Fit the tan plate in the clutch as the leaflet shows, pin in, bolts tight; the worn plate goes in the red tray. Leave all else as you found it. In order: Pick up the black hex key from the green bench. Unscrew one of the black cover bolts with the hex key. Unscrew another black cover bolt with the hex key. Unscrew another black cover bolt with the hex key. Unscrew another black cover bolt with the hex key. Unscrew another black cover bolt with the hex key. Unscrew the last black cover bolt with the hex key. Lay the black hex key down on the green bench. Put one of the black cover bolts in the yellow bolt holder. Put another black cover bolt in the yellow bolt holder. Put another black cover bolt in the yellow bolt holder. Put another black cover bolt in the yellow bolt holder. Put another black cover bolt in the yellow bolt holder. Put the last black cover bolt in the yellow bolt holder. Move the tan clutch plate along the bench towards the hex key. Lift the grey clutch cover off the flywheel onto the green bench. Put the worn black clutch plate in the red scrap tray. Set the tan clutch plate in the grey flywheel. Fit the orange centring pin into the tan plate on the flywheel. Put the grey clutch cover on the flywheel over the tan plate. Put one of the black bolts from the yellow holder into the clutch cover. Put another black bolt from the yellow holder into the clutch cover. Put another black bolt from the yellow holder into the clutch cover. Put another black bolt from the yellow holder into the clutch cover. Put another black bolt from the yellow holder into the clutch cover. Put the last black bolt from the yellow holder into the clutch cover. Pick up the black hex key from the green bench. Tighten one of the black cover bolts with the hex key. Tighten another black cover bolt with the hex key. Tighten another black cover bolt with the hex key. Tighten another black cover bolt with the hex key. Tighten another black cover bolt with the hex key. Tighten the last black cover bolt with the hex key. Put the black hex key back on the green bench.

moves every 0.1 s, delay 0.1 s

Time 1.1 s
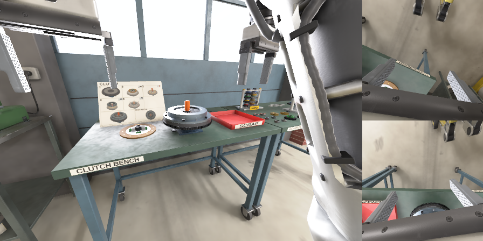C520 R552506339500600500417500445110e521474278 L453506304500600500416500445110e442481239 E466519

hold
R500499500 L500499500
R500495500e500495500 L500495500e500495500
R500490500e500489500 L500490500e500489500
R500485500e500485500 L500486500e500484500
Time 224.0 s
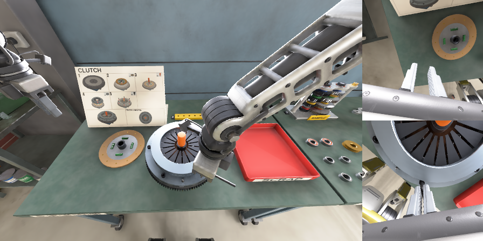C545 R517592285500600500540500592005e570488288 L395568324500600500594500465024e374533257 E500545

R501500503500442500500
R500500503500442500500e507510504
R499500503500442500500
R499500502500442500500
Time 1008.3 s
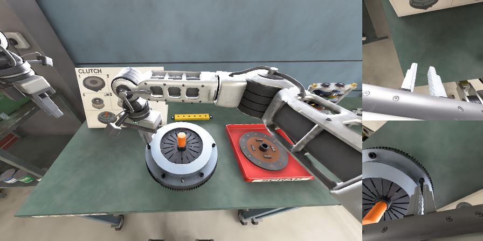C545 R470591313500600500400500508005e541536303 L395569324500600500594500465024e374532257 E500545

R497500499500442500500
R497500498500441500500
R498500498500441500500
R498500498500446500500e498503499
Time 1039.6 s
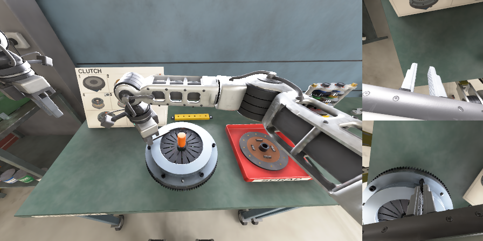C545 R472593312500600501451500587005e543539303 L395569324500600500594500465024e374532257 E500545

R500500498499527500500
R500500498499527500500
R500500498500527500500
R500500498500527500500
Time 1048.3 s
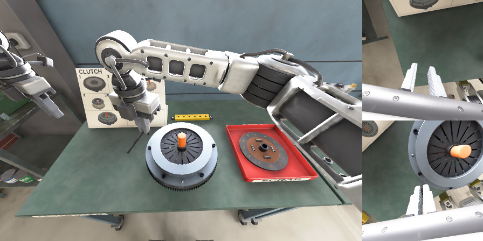C545 R475572310500600500599500484005e546529304 L395569324500600500594500465024e374532257 E500545

R533499501500445500500e534493502 Le500501500
R533501501500445500500e534495500
R534500502499445499500
R533498503499445500500
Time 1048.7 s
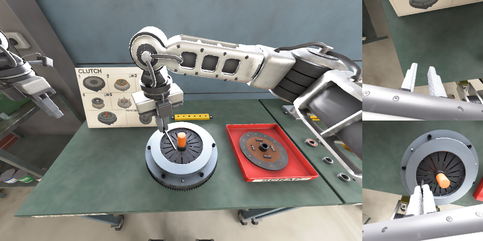C545 R490571310500600500579500562005e561527304 L395568324500600500594500465024e374532257 E500545

R533500503500445500500
R533501504500445500500
R532500504500445500500
R531500504500445500500
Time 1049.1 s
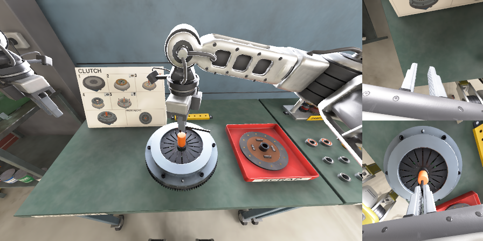C545 R503571312500600500518500598005e571529303 L395568324500600500594500465024e374532257 E500545

R530500504500445499500
R529500504500445499500
R529500504500445500500e527500489
R529500504500445500500e527490487
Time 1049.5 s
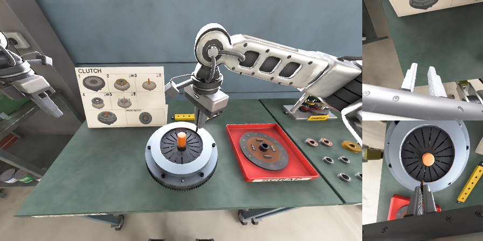C545 R518572313500600500431500573005e587531297 L395569324500600500594500465024e374532257 E500545

R528501503500445500500e524491487
R526503502500446500500
R523507501500450500500
R514516501500461499500
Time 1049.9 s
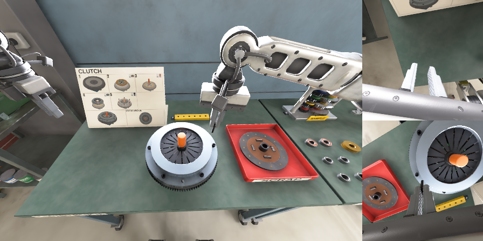C545 R529573314499600500400499502005e597530292 L395569324500600500594500465024e374532257 E500545

R505524501500473499500
R500527500500480500500
R499527499500484500500
R500525499500487500500
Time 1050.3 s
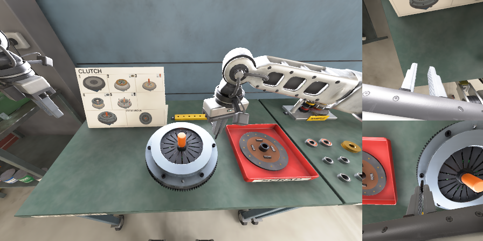C545 R531583314500600500404500470005e598535291 L395569324500600500594500465024e374532257 E500545

R499520500500489500500
R500511501500494500500
hold
R500500500
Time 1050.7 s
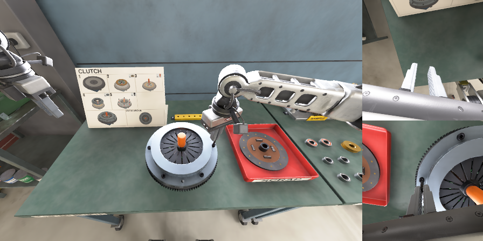C545 R530590314500600500409500458005e598539290 L395569324500600500594500465024e374532257 E500545

hold
R500500500500499500500
R500501500500496501500
R500501500501493501500
R500501500501495500500
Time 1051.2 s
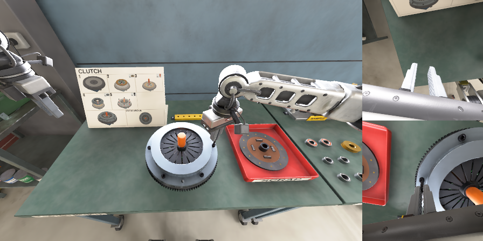C545 R530590314499600500412500453005e598539290 L395569324500600500594500465024e374532257 E500545

R500502500500498500500
R500503500
R500504500
hold
hold
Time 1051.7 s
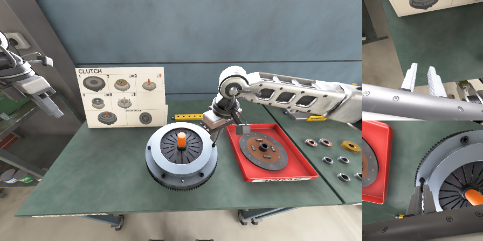C545 R530591315499600500412500452005e598539290 L395569324500600500594500465024e374532257 E500545

R500501500
R500499500500499500500
R500499499500492500500
R499499499500487500500
R499501500500490500500
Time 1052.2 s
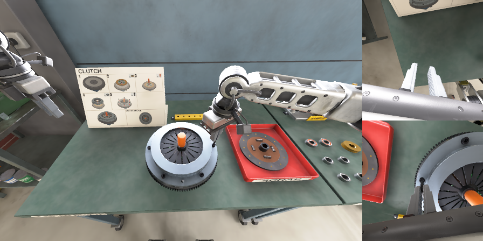C545 R530590314499600500417500445005e598539290 L395569324500600500594500465024e374532257 E500545

R500502500
R500503500
R500504500
hold
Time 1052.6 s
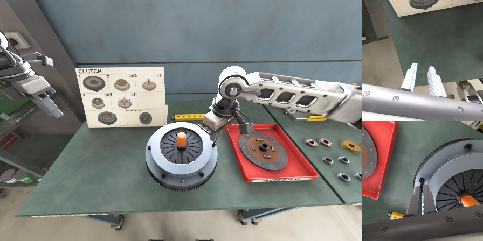C545 R530591314500600500420500440005e598539290 L395569324500600500594500465024e374532257 E500545

hold
R500501500
R501499500500503500500
R501499500500516500500
R501499501500527500500
R501501501500520500500
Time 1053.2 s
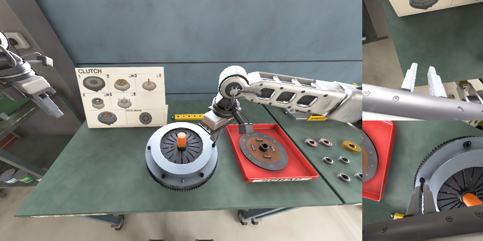C545 R530590314500600500414500448005e598539290 L395569324500600500594500465024e374532257 E500545

R501502500
R500503500500501500500
R500504500
hold
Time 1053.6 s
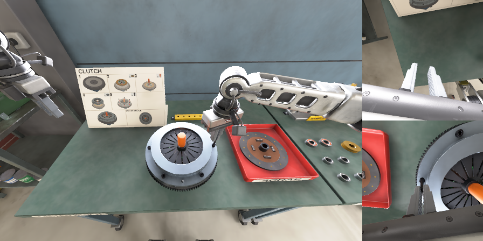C545 R531591314500600500406500465005e599539290 L395569324500600500594500465024e374532257 E500545

hold
hold
R501500500500523500500
R502500500500547500500
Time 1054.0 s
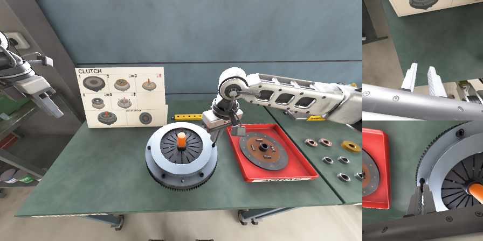C545 R531592314500600500403500478005e598540290 L395569324500600500594500465024e374532257 E500545

R503500499500556500500e503499498
R503500499500557500500
R502500498500556500500
R502500497500556500500
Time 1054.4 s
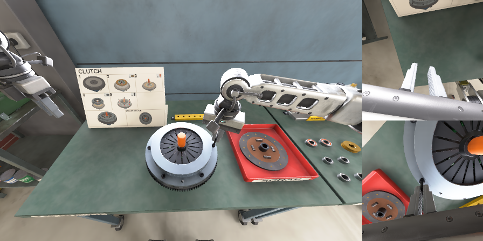C545 R532592314501600500413500550005e599540289 L395569324500600500594500465024e374532257 E500545

R501501497500557501500
R500501496500557501500
R500500496500556501500
R499500496499556501500
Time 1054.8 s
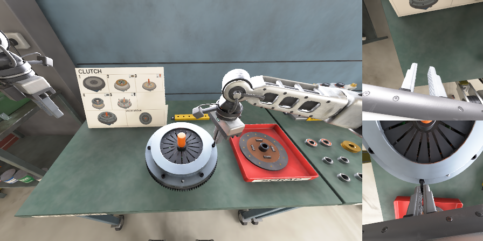C545 R533592313501600501480499598005e600542288 L395569324500600500594500465024e374532257 E500545

R498500496499556500500
R497500497500556500500
R496500497500557501500
R496500498500557501500e498501501
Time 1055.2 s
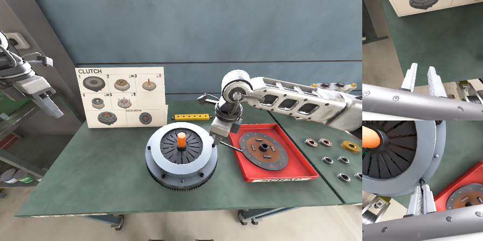C545 R532592311501600500569499572005e600544288 L395569324500600500594500465024e374532257 E500545

R495500499500556501500
R495500499500556501500
R495500500500556501500
R495500501500556500500
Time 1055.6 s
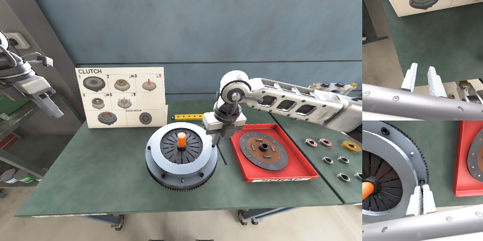C545 R531592311500600500600500496005e599545289 L395569324500600500594500465024e374532257 E500545

R495500502500557500500
R496500503500557501500
R497500503500556501500
R497500504500552501500
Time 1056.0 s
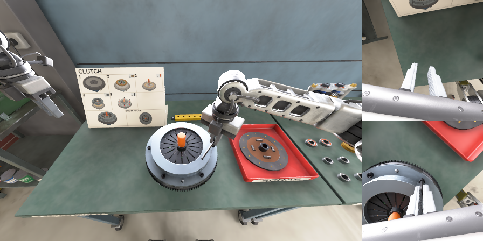C545 R530592311500600499570499429005e597547289 L395569324500600500594500465024e374532257 E500545

R498496503500531500500
R499492501501504500500
R500493499501475501500
R502498498500453501500
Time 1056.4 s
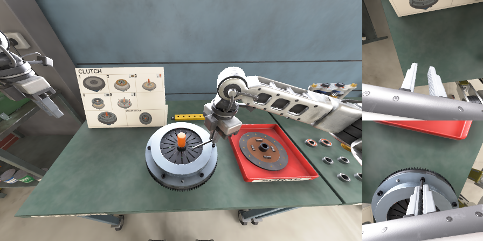C545 R529590312500600500554500416005e597548290 L395569324500600500594500465024e374532257 E500545

R503500497500443500500e504492499
R503500498500442500500
R502500499500442500500
R503501499500442500500
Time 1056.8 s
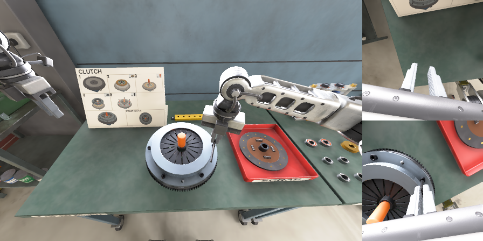C545 R530590311500600499599500486005e598545289 L395569324500600500594500465024e374532257 E500545

R504500500501442500500
R504500500501441500500
R503500501500441500500
R502500502500442500500
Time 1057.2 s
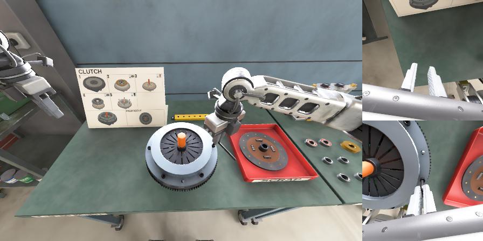C545 R532590311500600500573500568005e599544288 L395569324500600500594500465024e374532257 E500545

R502500503500442500500
R502501503500441500500
R501501503500441500500
R500500503500442500500
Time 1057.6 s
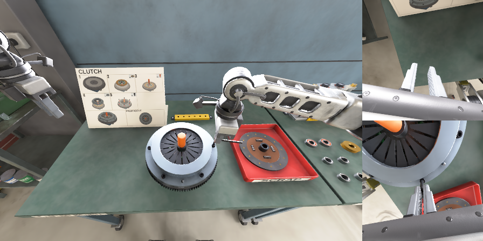C545 R533590312500600500494500600005e600543288 L395569324500600500594500465024e374532257 E500545

R500500504500442500500e501493501
R499500504500442500500
R498500503500442500500
R497500502500441500500
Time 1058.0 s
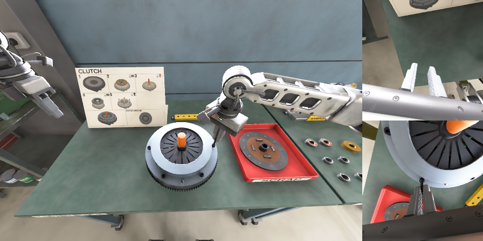C545 R532590314500600500419500559005e600540289 L395569324500600500594500465024e374532257 E500545

R497500502500441500500
R496500501500441500500
R496501500500442500500
R497501499500442500500
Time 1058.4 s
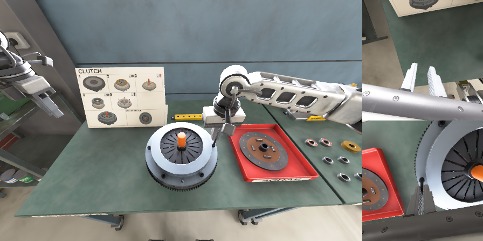C545 R531590314500600500403500475005e598540290 L395569324500600500594500465024e374532257 E500545

R497500499500441500500
R497500498500445500500
R498500499500466500500
hold
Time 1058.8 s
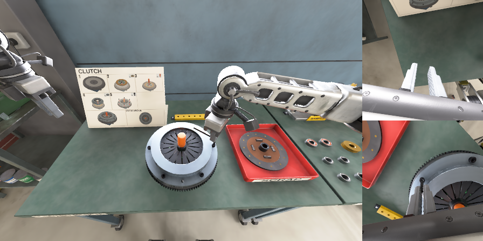C545 R530591314500600500445500417005e597539291 L395569324500600500594500465024e374532257 E500545

hold
R501500500500500501500
hold
hold
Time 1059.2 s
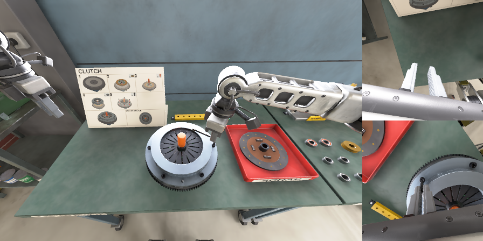C545 R530591314499600500446499416005e598540290 L395569324500600500594500465024e374532257 E500545

R500501500501502499500
R500503500501504499500
R500503500500505500500
R500504500500505500500
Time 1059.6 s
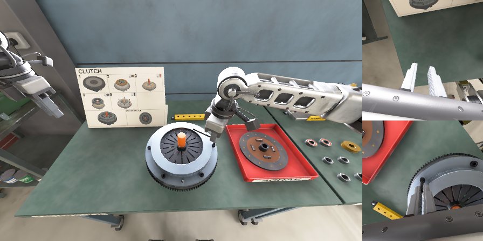C545 R530591314500600501442501418005e598540291 L395569324500600500594500465024e374532257 E500545

hold
R500504500499501500500
hold
hold
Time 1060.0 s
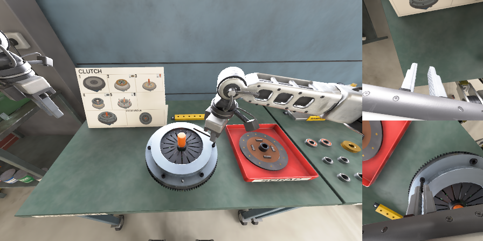C545 R530591314500600500440500420005e598540291 L395569324500600500594500465024e374532257 E500545

R500499500e501496500
R500496500
R500496500500496500500
R500500499500492500500
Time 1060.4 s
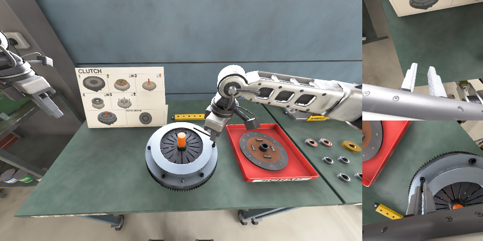C545 R530590314500600500441500420005e598538291 L395569324500600500594500465024e374532257 E500545

hold
R500501500500498500500
hold
hold
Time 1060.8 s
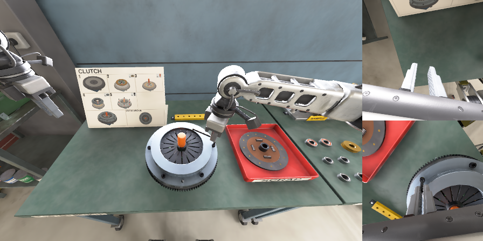C545 R530590314500600500446500416005e598538291 L395569324500600500594500465024e374532257 E500545

R499501500501500501500
R499502500502501502500
R500502500501502502500
R500502500500503501500
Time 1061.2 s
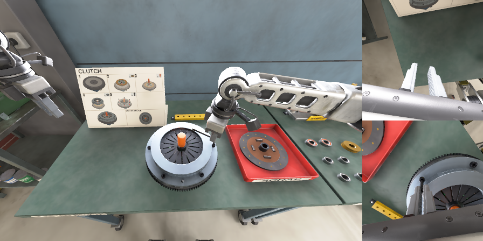C545 R529591314498600502445500416005e599539290 L395569324500600500594500465024e374532257 E500545

R500503500500505500500
R500504500500505500500
R500504500500503500500
hold
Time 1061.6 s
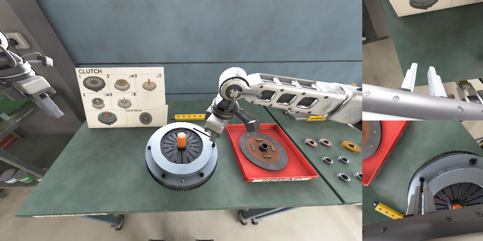C545 R530591314498600502440501420005e599539290 L395569324500600500594500465024e374532257 E500545

hold
R500499500
R500496500
R500497500500496500500
R500500500500492500500
